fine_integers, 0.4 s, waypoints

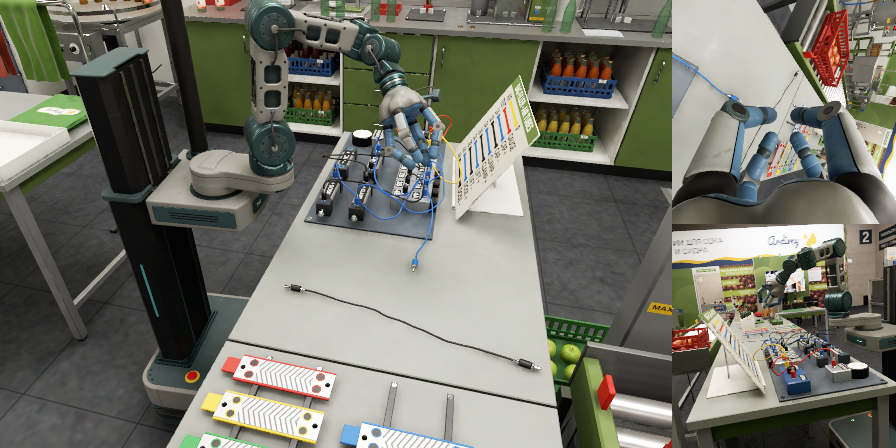R 595 -126 1107, 42 -64 -65, -34 -77 54, 32, tips 0 -26 157, 25 0 157, 0 25 158, -25 0 158. Base. Camera 564 -1046 1584, -13 80 -59, 99 16 -1
59463,-12599,110703,23673,-2490,6955,3222,0,-2606,15732,2509,0,15749,0,2516,15764,-2491,0,15772,0,0,0

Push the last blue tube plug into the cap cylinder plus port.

57646,-14933,103664,22075,-7174,4899,3534,0,-2727,15735,2704,0,15759,0,2714,15774,-2693,0,15784,0,-1,1
